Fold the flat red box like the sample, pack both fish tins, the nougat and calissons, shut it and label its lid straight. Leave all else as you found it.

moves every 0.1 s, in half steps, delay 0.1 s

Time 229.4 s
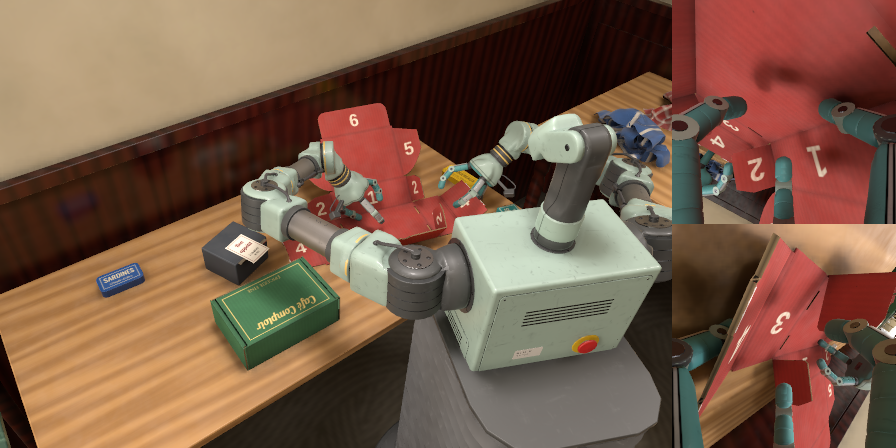C542 R579739546431568475436427477081t500451647i542524646m458524647e668694510 L523742536555582513417555507073t500543646i539477647m461477647e463678465

R428474474517500452500
R434472476519500446500t500503499
R437472479521500444500t500501499i499499500m501500500
R437474479521500444500t500504500i494497500m506497500
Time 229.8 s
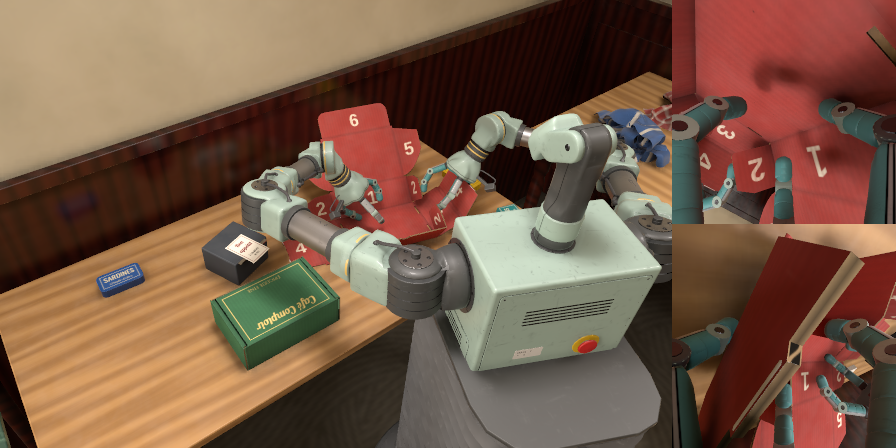C542 R567736542451585482420448471083t500449647i542524646m458524647e656684516 L523742536555582513417555507073t500543646i539477647m461477647e463678465

R436478477521500444500t500508500i490494499m510495499
R459476484517500454500t500507500i492496499m508496499
R504468501507500480500t500507499 Lt500516503
R553458518498502506500t500505500
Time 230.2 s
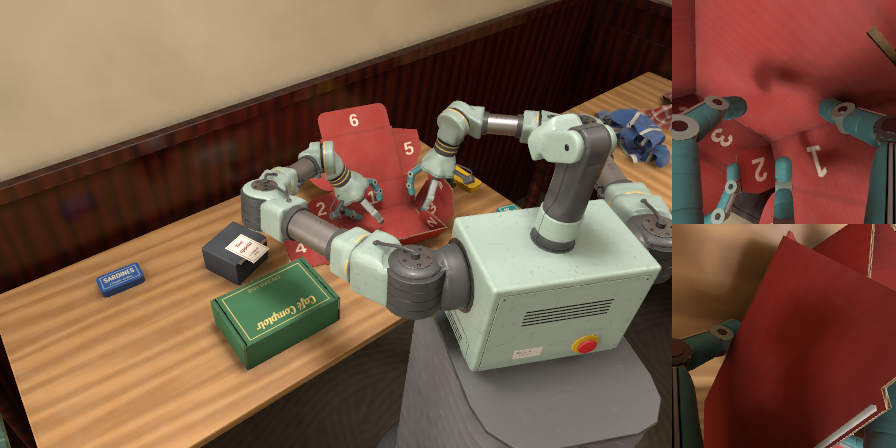C542 R558733539480598492408478466068t500453647i534519646m466520646e635670519 L523742536555582513417555507073t500543646i539477647m461477647e463678465

R582452530491502526500t500499500i508504501m492504501
R592452530488500537500t500495500i509505501m491505501 Lt500518502
R589456531486500538500t500494500
R589462531485500540500t500497500
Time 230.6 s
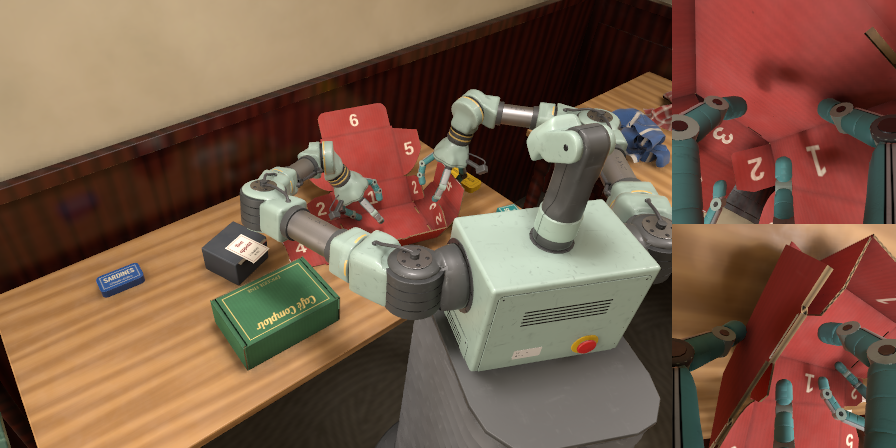C542 R567726542472595490410470468075t500453646i538522646m461522647e648668518 L523742536555582513417555507073t500542647i539477647m461477647e463678465

R591472532486500538500t500500501
R596482526491494532500t500501500
R597496509503482521500 Lt500517501
R600504490515470510500
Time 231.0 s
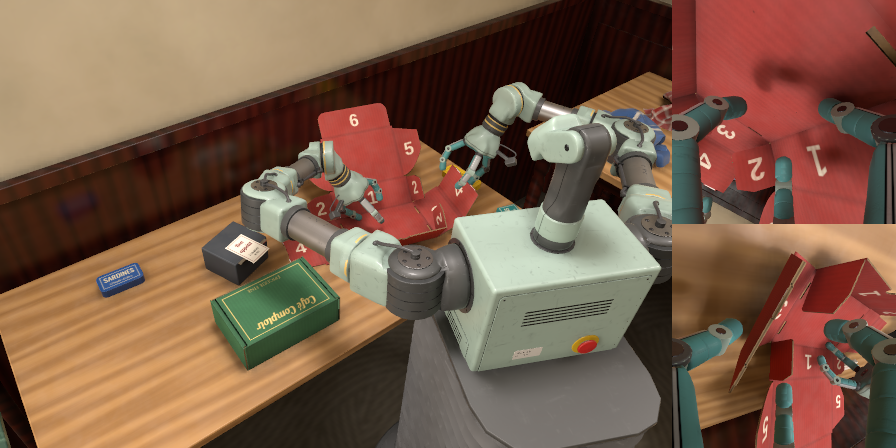C542 R582720547452586483419449470081t500451647i542524647m458524647e666673515 L523742536555582513417555507073t500543646i539477647m461477647e463678465

R599512476523462501500
R585512477523464498500
R553508484515476497500
hold
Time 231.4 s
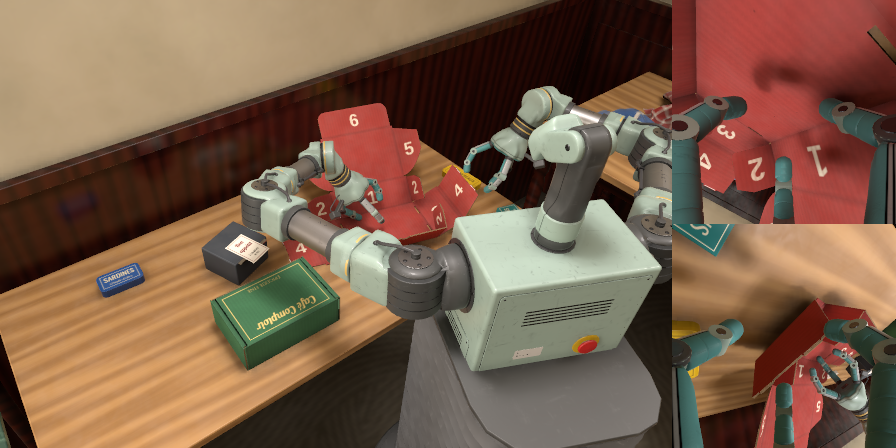C542 R598722545452586483429450451081t500451647i542524647m458524647e680674509 L523742536555582513417555507073t500543646i539477647m461477647e463678465

hold
Lt500515502
R500498500
hold
hold
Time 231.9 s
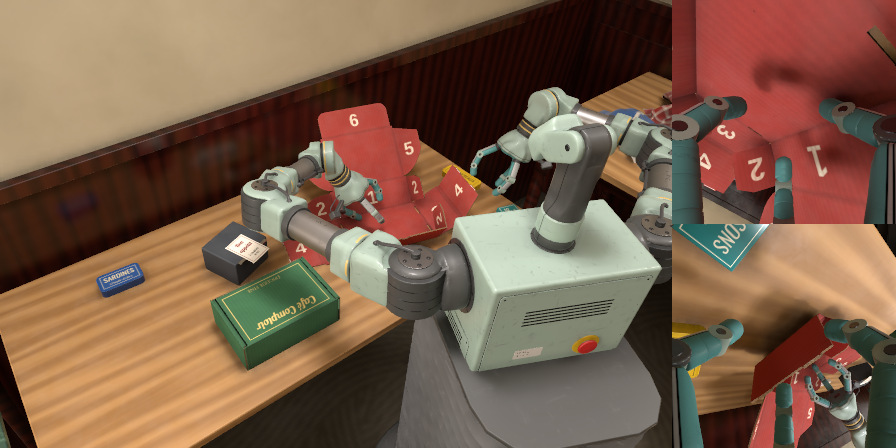C542 R601722544453587483431452446081t500451646i542524647m458524647e682673508 L523742536555582513417555507073t500543646i539477647m461477647e463678465

hold
R502500501
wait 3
R505502494503496500500t500498500i502501500m498501500 L504504485495498493500
R509506489503494500500 L495484481492492491500
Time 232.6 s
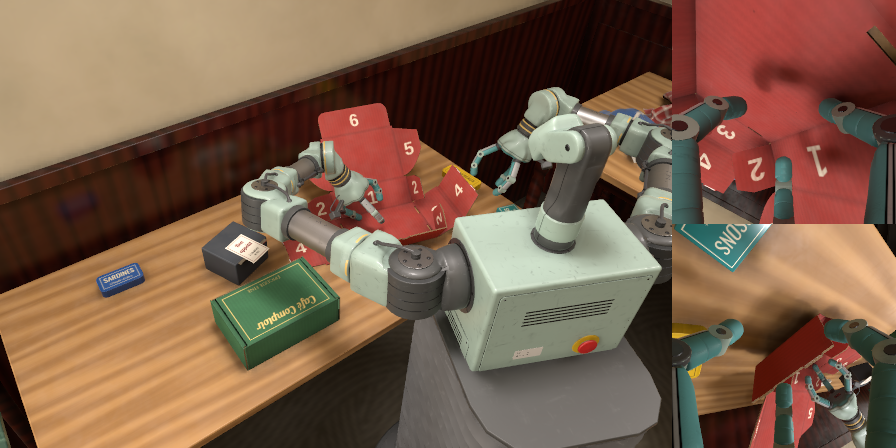C542 R601722545453587483431452446081t500451646i542524647m458524647e682673508 L523742536555582513417555507073t500543646i539477647m461477647e463678465

R513508485506492500500i502501500m498501500 L475474468485476487500t500515501
R512506479506492500500 L447472461477460484500t500512500
R511506478507490498500 L428474455473450482500t500506500
R511506478507490498500 L421478454473446482500t500495500
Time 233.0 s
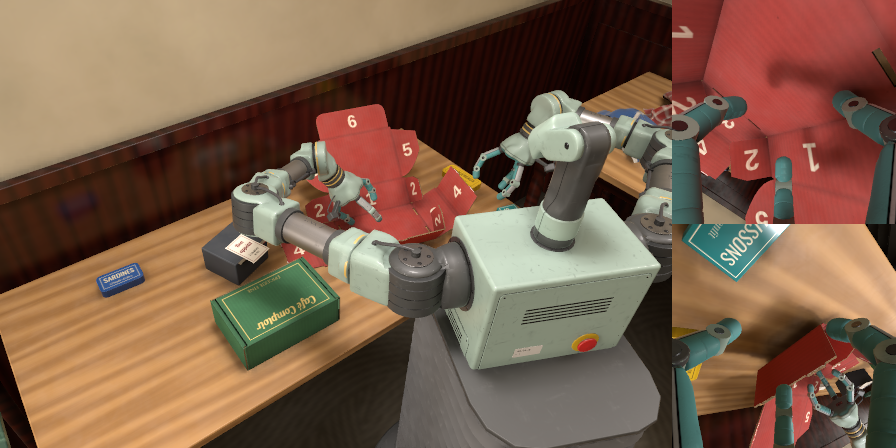C542 R604724543454587483433454441085t500449646i544525647m456525647e684674507 L518738532558580514420560490082t500557647i539477647m461477647e459677460

R513508482505490497500 L421482457472444484500t500489500
R514508483506492500500 L422482463472446484500t500490499
R516508484506492500500 L418478483470448486500t500494499
R514508483506492500500 L414474503471454488500
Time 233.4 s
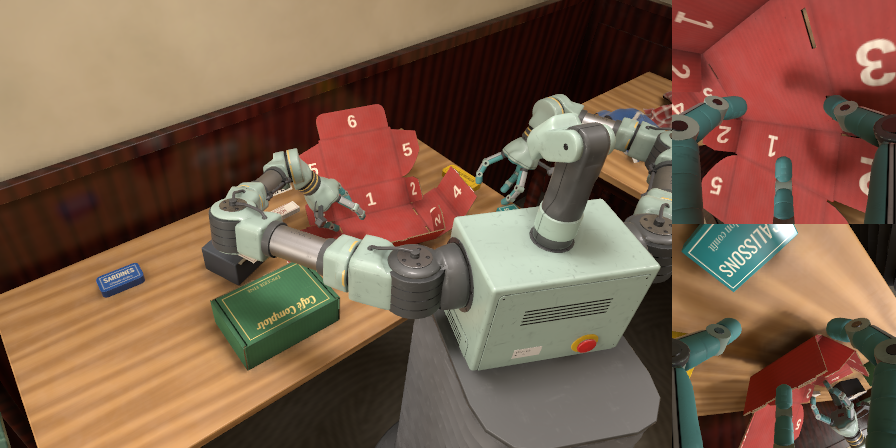C542 R606726540456588484436457436085t500449646i544525647m456525647e686674505 L505735525560577520435562457075t500547647i539477647m461477647e451676448

R514508483506490500500 L410470526469458490500
R514510483504490498500 L413470539472462490500t500499500
R514510483505490497500 L424480551472464484500
R514510483505492497500 L441494558474464475500
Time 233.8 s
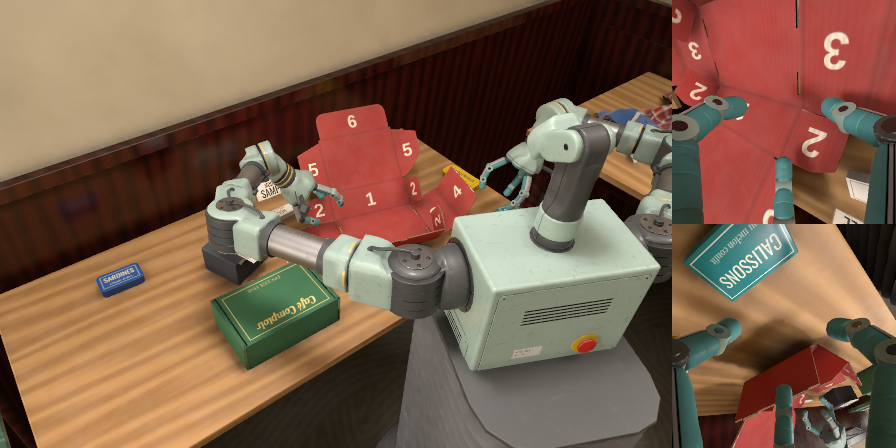C542 R608727537457589484440459432085t500449646i544525647m456525647e689674504 L490731529561577522453557432074t500545647i539477647m461477647e450674446

R509510486504494498500 L468512560475464468500
R505510491 L495526556479466466500
R498512493 L534536537486476473500
R497512495 L564540517491484482500
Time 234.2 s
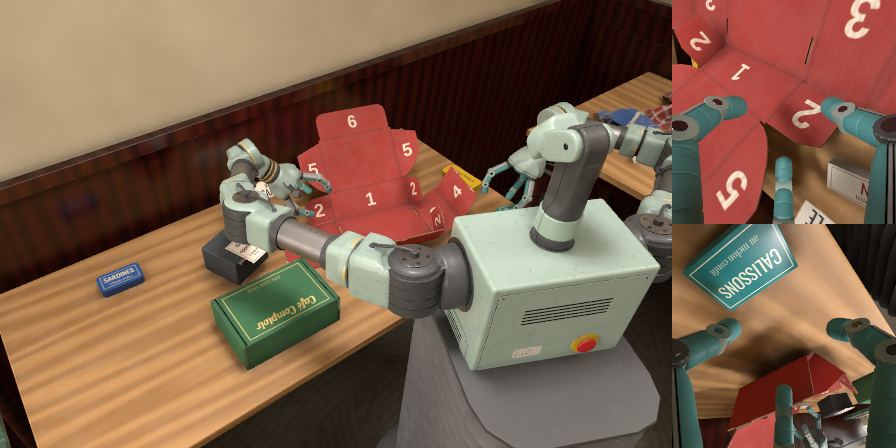C542 R609729536459590485441461429085t500449646i544525647m456525647e690675503 L484733539569568524478552417074t500545647i539477647m461477647e456678456

R495512496 L572544501495492491500
R497512495 L564546496497494495500
R497512497 L539546497
R497512497 L521544497503500500500
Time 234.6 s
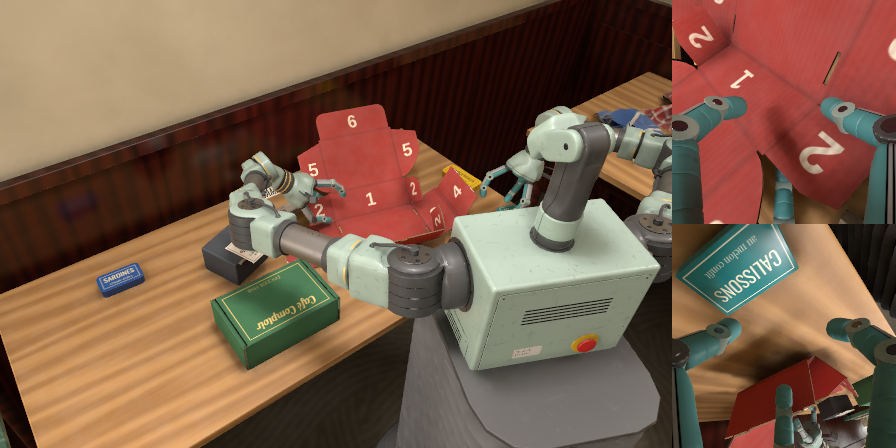C542 R608732535459590485441461429085t500449646i544525647m456525647e690676503 L495741541572565526486550415074t500545647i539477647m461477647e458684457

R498508499 L511526493515512504500
L510520488528524510500
L512514489538532514500t500507502
L513510487542536515500t500510503
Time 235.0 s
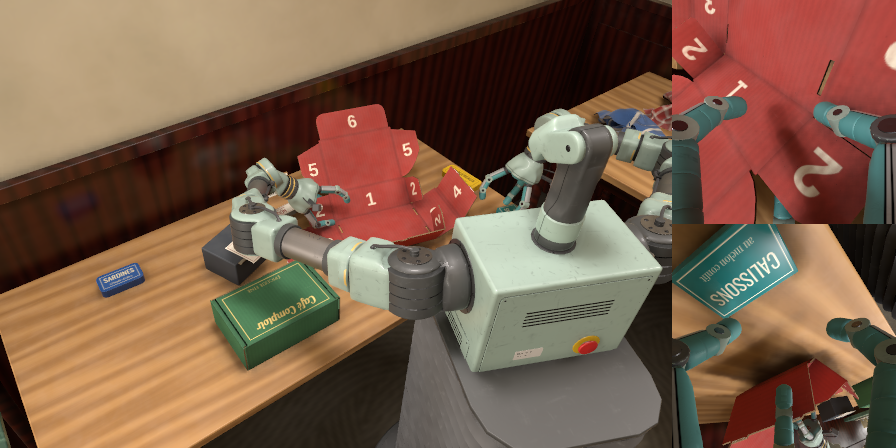C542 R608733534459590485441461429085t500449646i544525647m456525647e690677503 L497743539572564525479556420069t500537644i539477647m461477647e458687457

L515510489544536516500t500512503
L516508484544536516500t500515503
L516506484544536516500t500518504
L514504483541536513500t500521504
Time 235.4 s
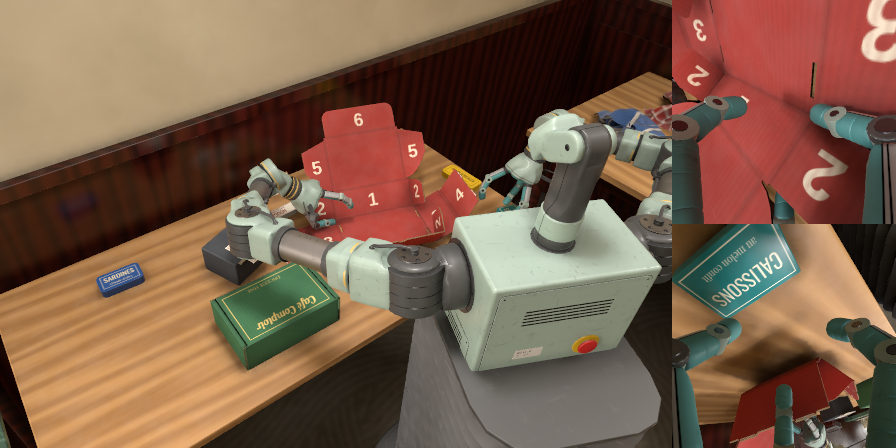C542 R608734535459590485441461429085t500449646i544525647m456525647e689677503 L499742538572564526459570441067t500534644i539477647m461478647e457687454

L510504485531526510500t500523503
Lt500525503
Lt500527502
L502510494t500528502m501497500
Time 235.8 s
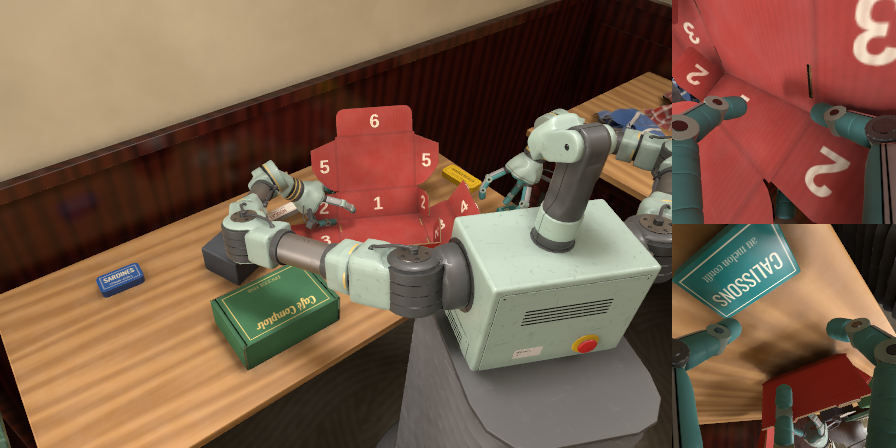C542 R608734535459590485441461429085t500449646i544525647m456525647e690677503 L501742536572563527449575458067t500535646i539477647m460480647e455687452

L502510494500504503500t500530501m501496500
Lt500532501m501495500
Lt500533500
Lt500534500m501494500
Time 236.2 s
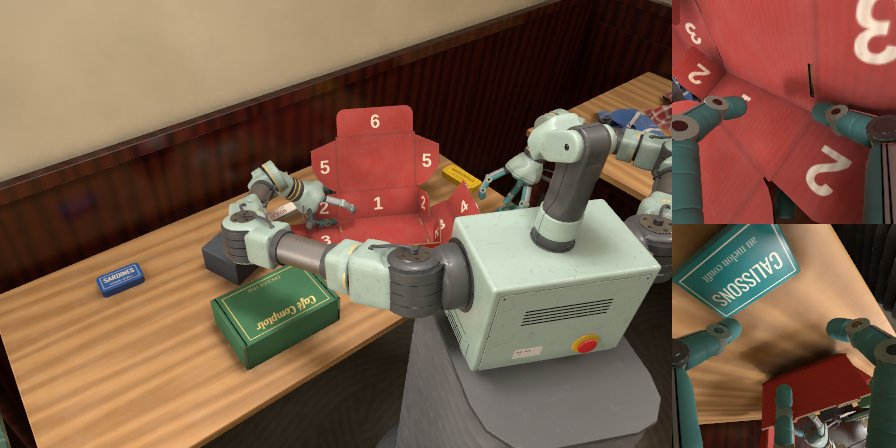C542 R608733535459590485441461429085t500449646i544525647m456525647e690677503 L501741536573563527450576459068t500537646i539477647m461480647e455688452

Lt500535499
Lm500494500
R498498496 Lt500535498m500494499
Lt500535498
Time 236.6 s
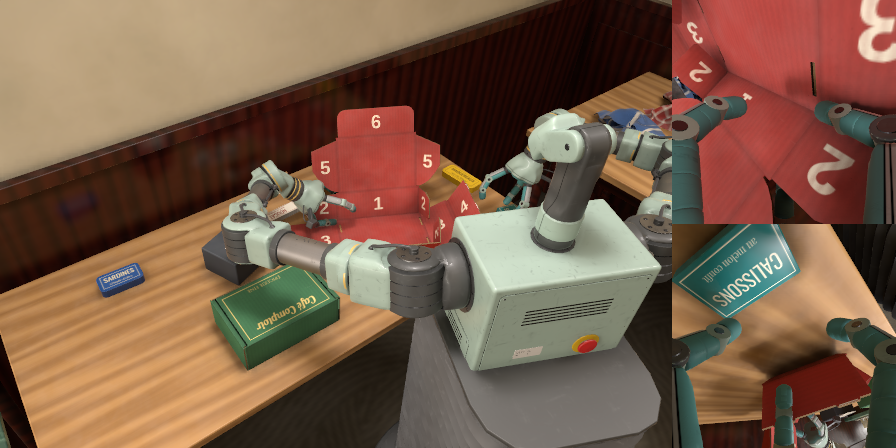C542 R608733535459590485441461429085t500449646i544525647m456525647e690677503 L501741536573563527450576459070t500539646i539477647m461478647e455688452

Lt500535498
hold
Lt500535499m501497500
hold
Lm501498500
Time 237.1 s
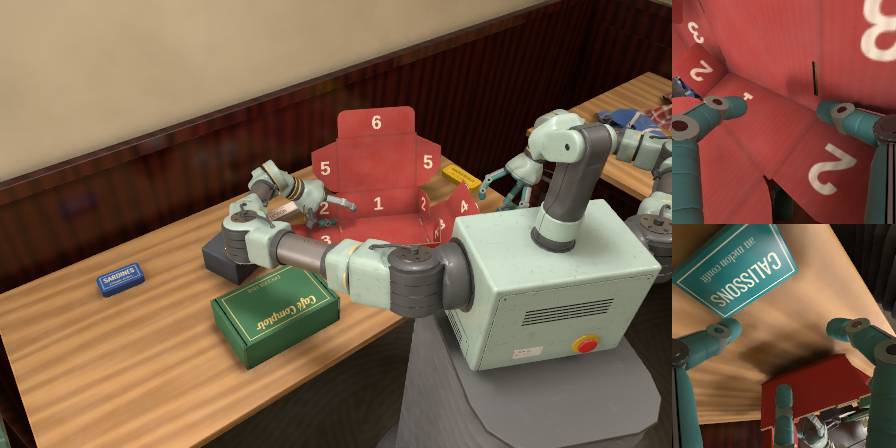C542 R608733535459590485441461429085t500449646i544525647m456525647e690677503 L501741537573562527450577460072t500541645i539477647m461476646e455688452

L500498497500500500500t500535499
hold
Lt500535498m501499500
L497508495t500530498
Lt500528498
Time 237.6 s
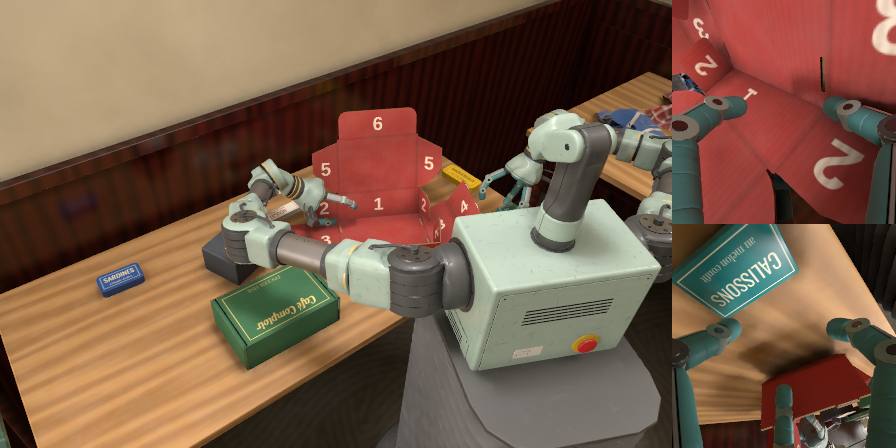C542 R608734535459590485441461429085t500449646i544525647m456525647e690677503 L502739537574561528452578460076t500547646i539477647m461476646e455688452

Lt500526499m500500501
R498498496 Lt500524499i497502499m502502500
R496498476500506500500 Lt500501501i483509496m516510496
R494498451500512500500 Lt500486498i472516490m528517490
R494498430502518501500 Lt500477495i471516488m529517488
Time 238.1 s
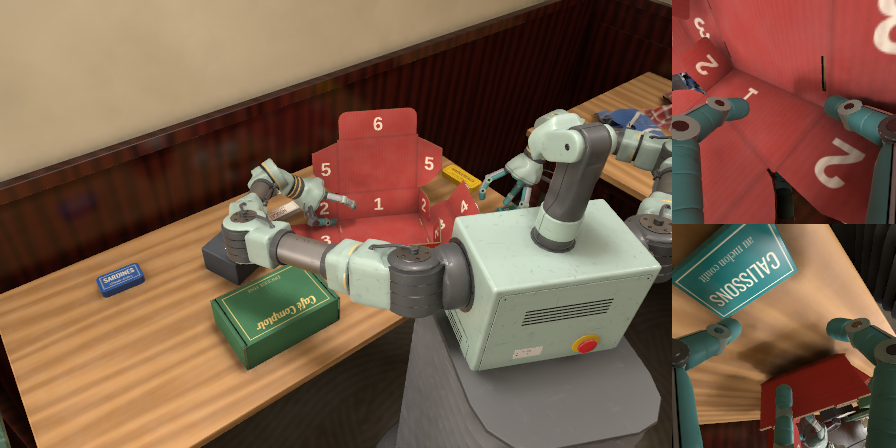C542 R608734534459590485441461429085t500449646i544525647m456525647e690677503 L502739537574561528452578460068t500547646i534480646m466480646e455688452

R492496420502520501500 Lt500483496i489507496m511507496
R493496418502520501500 Lt500512502i526485508m473485507
R493498421499518502500 Lt500522505m464480509
R484498435497516503500 Lt500518503m473484505
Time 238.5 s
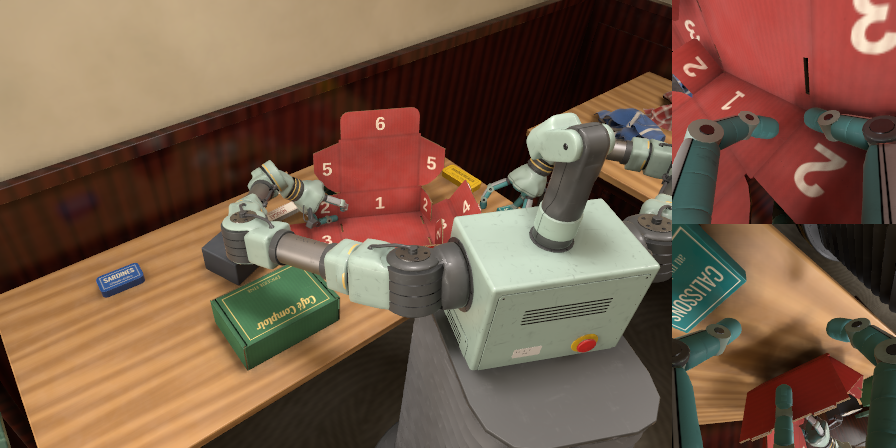C542 R607733522457590490434462436085t500449646i544525647m456525647e696679498 L501741537573562527450577459033t500532644i517490641m481489642e455688452

R475498453498512506500 Lt500509501m490493500
R462498471498506509500 Lt500509501
R454498483498502512500 L500502497500502503500t500510501m501499500
R453500487497500519500 L499510489506514508500t500511501m502500500
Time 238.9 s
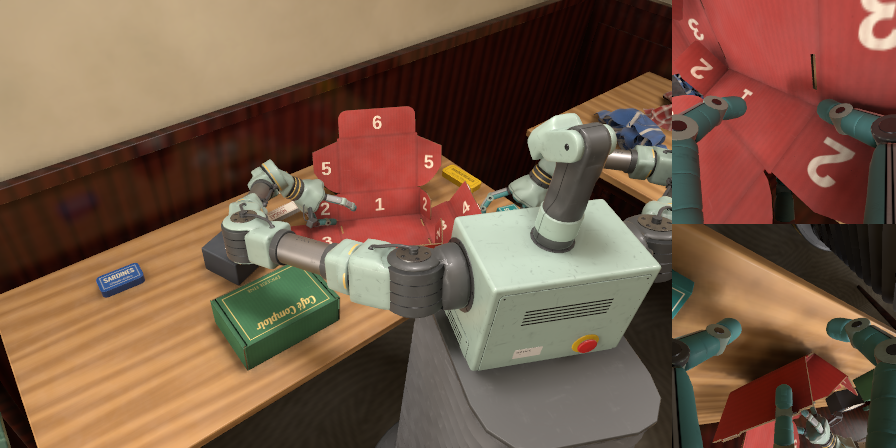C542 R603733513454589493430459441085t500449646i544525647m456525647e697681497 L501740537574562527450577460077t500542646i540477647m455475647e455688452

R455498491496500523500 L500520482515526510500t500512501
R458498491497500526500 L501520477522536511500t500513501m503500500
R460498492497500526500 L504518477525540511500t500516501m503500500
R457500492502500525500 L504514477525542511500t500519502m503500500
